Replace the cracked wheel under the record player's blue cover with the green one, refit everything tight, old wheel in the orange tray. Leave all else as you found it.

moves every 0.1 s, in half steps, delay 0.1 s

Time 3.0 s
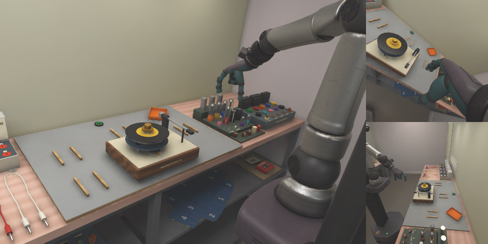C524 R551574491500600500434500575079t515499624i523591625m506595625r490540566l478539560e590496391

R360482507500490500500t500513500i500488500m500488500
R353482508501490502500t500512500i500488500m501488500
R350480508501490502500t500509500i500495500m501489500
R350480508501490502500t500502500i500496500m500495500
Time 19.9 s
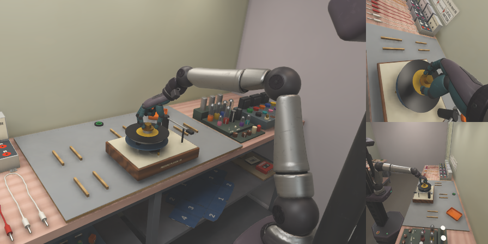C524 R482615489499600501400499507036t514525624i524571626m506581628r490541566l478540560e577547435

R468502555i500501500m500495498
R494500578m500500501
R512500583m500502501
R522500542t490506499m500502501
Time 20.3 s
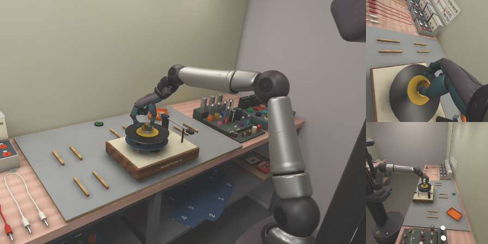C524 R475615494500600499400500506034t525519625i524569625m506567624r490541566l478540560e571552441

R524502475t494505499i500495500m500495500
R520494446501510502500t499499499i500490500m500495500
R516492460501518502500i500496500m500495500
R508498488500518500500t501501500i500499499m500498499
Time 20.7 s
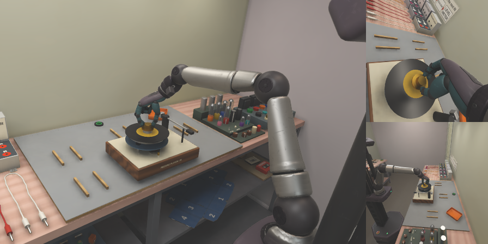C524 R479615496499600500400499508029t514523624i524566626m506566626r490541566l478540560e573551440

Rt501507499i499499499m500498499r500500499l500500499
Rt501513498i499495499m500495498r500500497l500500497
Rt502517496i499492498m500493497l501500497
Rr500500497
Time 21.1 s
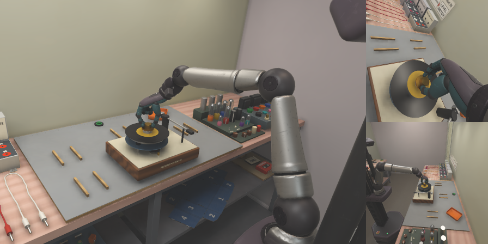C524 R479615495500600500401500515022t515526624i523564625m506563625r490541565l478540559e573549437

R502498499500496500500t501515496i499491497m499492497r500500497l501501498
R502490499500478500500r500500497l501500498
R502482499500460500500r500500497l500500498
R503470500500458500500r500500497l500500498
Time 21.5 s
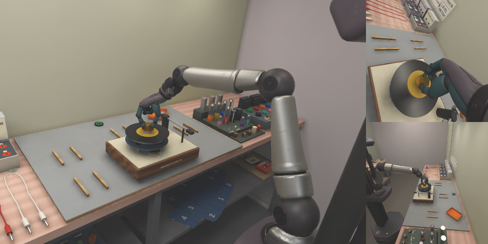C524 R479615495500600500401500512020t515527624i524563625m506562624r490540561l479540555e574549438

R503466500500468500500
R503472497r500501497l500501498
hold
R502492496500498500500
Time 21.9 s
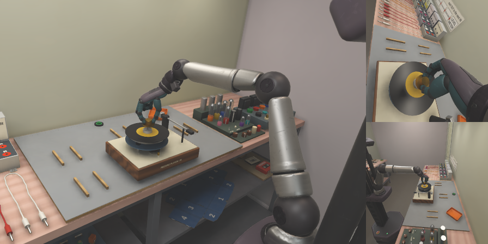C524 R479611495500600500400500492020t515527624i524563625m506562624r490541558l479540553e573553443

R502496499r499501499l500501499
hold
hold
hold
R517478514500504500500
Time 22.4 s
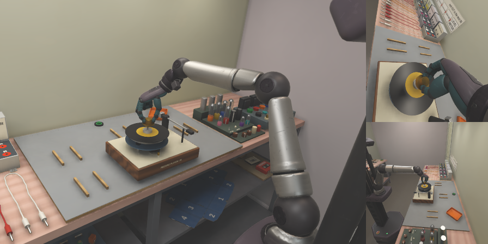C524 R479610495500600500400500491020t515527624i524563625m506562624r490542556l478542551e573553443

R537460535500510500500
R568454566500530500500
R592466588498550501500
R610480606500568500500
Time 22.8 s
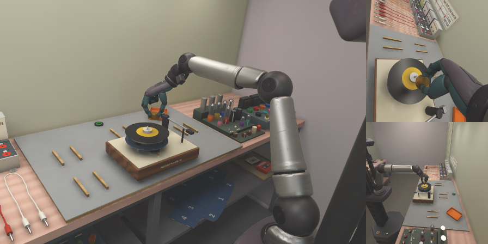C524 R486605502500600500400500501020t515527624i524563625m506562624r490542556l478542551e575552442

R615492613500576500500
R617496616500580500500
R618502613500580500500
R618514613501574502500
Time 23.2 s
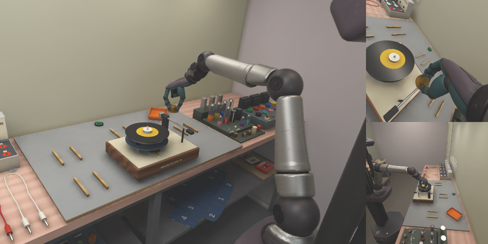C524 R505603521500600499410500544020t515527624i524563625m506562624r490542556l478542551e580549439

R615536610503564500500
R604570603502546499500e515526540
R593600592502530499500
R581622581t500515496m500494498r500501499l500500499
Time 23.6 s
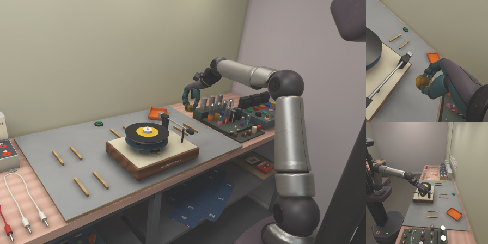C524 R524611540499600500431500572020t515527624i524563625m506562624r490542556l478542551e582550441

R575632571
R560630557
R547622544
R526602525
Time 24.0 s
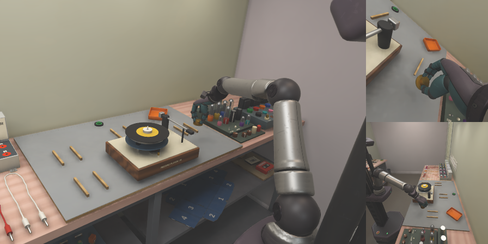C524 R536633552500600500434500575020t514527624i524563625m506562625r490543556l478542551e586559452

R513584510
R503564500
R500548497
R500530497
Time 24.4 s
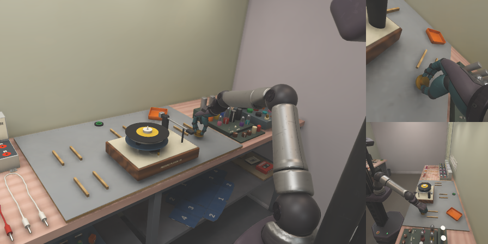C524 R538648555500600500434500575020t514527624i524563625m506562625r490543556l478542551e588565458

R500512497
hold
hold
hold
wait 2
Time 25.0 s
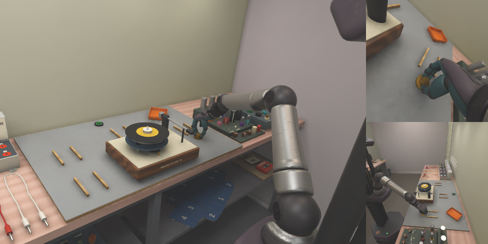C524 R538651555500600500434500575020t514527624i524563625m506562625r490543556l478542551e589566459

R499498496
hold
hold
Rt502515496
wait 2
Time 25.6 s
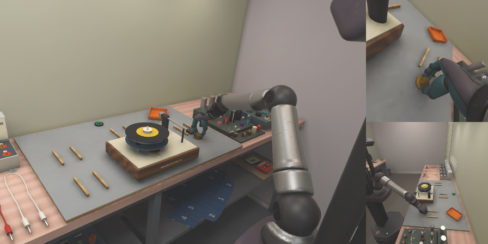C524 R538651554500600500434500575020t514527624i524563625m506562625r490543556l478542551e588566459

R500498497500504500500t501508498i499496499m500496499
R500498497500506500500t499500500i500499500m500500501
Rt500498500i500502500m500502500
Rt500496500i500504500m500504500
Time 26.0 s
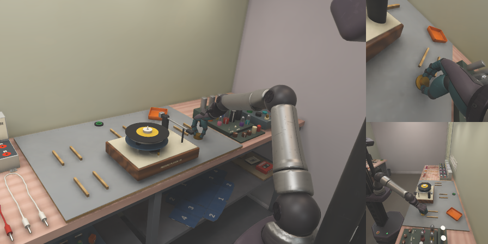C524 R538651554500600500435500576022t514526624i524564625m506563625r490543556l478542551e588566459

Rt500493500i500509500m500511500r500499502l500499501
R500494500i500508500m500512500r500498506l501497503
R500476500t501497500m500511499r500499504l500499504
R502454499m501504499r500499503l501499503
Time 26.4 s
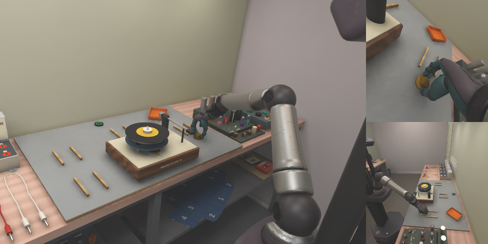C524 R538651554500600500436500577037t514520624i524572625m506572625r490541558l478540552e588566459

R500438497m501499500r500499505l501500505
R500436497m500497501
R500456497r500500504l500500504
Ri500501500
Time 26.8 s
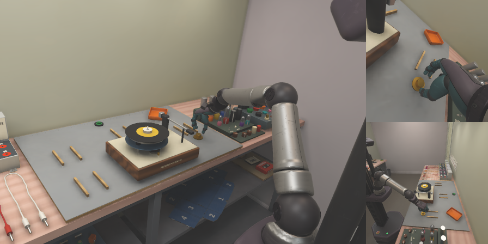C524 R538643554500600500436500577040t515519624i524573625m507575625r490540564l479539558e587563456

hold
R500498497
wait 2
Rt500497501i499505501m500496498
Rt500487502i497515502m499483487
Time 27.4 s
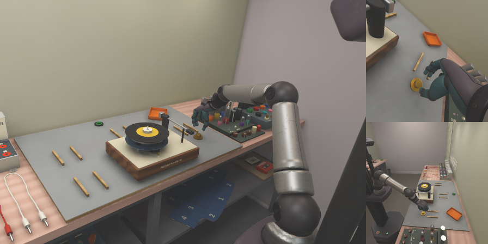C524 R538640554500600500436500577040t515519624i524574625m506574625r490540566l478539560e587562456

Rt500477501i495524501m499471467
Rt500474498i494524497m500477459
Rt500482497i494515496m501489466
Rm501497486
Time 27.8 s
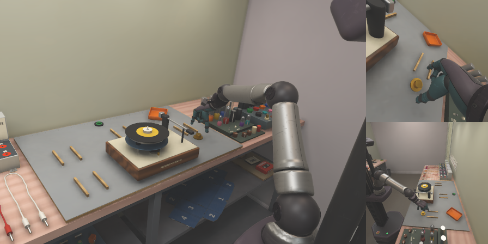C524 R538640554500600500436500577064t515494624i518601626m505544586r490540566l478539560e587562455

Rm501499494
Rm500500497
hold
Rt500504501i500499500
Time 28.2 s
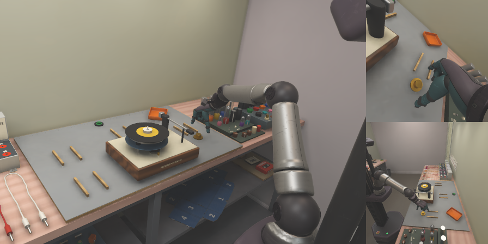C524 R538640554500600500436500577069t515488623i515601625m506543575r490540566l478539560e587562456

R492482491t501515501i500489500
R483458480t500516499
R468426464t500513495i500493498
R457400452t500510489i500491487
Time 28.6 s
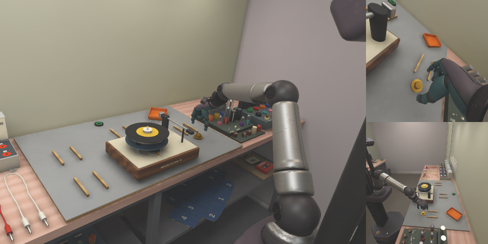C524 R536636553500600500436500577048t515503623i515590626m506543575r490540566l478539560e587561454

R448386444t501511485i501489483
R444378440t500505491i501492485
R436384433t500504493
R428396427500496500500t499502498i499500501m500500499
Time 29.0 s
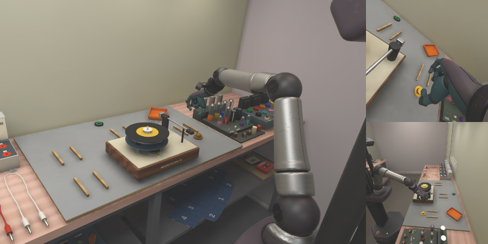C524 R527617544500600500436499577031t516514609i516578608m506543575r490540566l478539560e583553445

R418420415500494500500t500500499i500499500
R408446405500490500500t500501501i501497499
R401470397500488500500t500505500i501493497m500500498r500500498l501500498
R399486394500486500500t501501499i500501500m500500499r500500499l501500500
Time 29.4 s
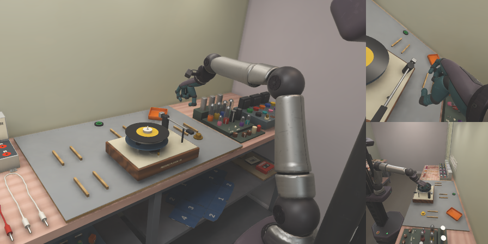C524 R513604529500600501433499574029t516516608i517576608m506543574r490540566l478539560e579546435

R399494394498486501500m500500501r500500501
R399498394500486500500t500498499
R399500394500486500500r500500501
R399498394500486500500
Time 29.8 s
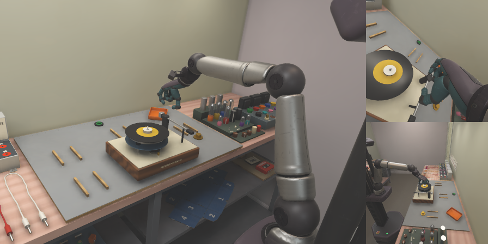C524 R495603511500600500427500569029t516517607i516577608m506543574r490540566l479539559e575543427

R412510407498488501500
R431524427498490501500
R457544455
R479556478500496500500
